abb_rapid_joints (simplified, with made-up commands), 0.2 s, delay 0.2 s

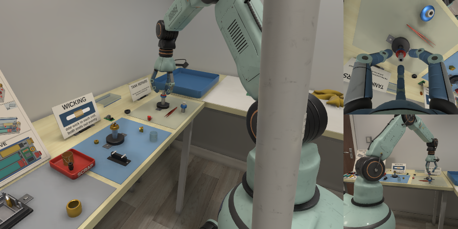R joints 20 27 84 5 59 -133, 504 -185 84, 0 1 -100, -35 94 1, 42, tips 0 -29 146, 25 14 146, -25 15 147. Torso joints 164. Base. Camera -125 475 407, 59 -68 -44, -73 -68 6
MoveAbsJ [20.2,27.1,83.6,4.9,59.3,-132.7], v10, fine, tool0;
g_MoveTo 42.1;
Set_thumb [0.0,-29.2,146.4];
Set_index [24.9,14.3,146.2];
Set_middle [-25.3,14.8,146.7];
Set_torso [164.0];
Set_base [0.0,0.0,0.0];

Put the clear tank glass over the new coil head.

MoveAbsJ [20.1,25.0,83.4,4.7,61.5,-132.3], v150, fine, tool0;
g_MoveTo 42.3;
Set_thumb [0.0,-30.1,146.0];
Set_index [25.2,14.6,146.3];
Set_middle [-25.5,15.0,146.3];
Set_base [0.2,0.2,0.0];
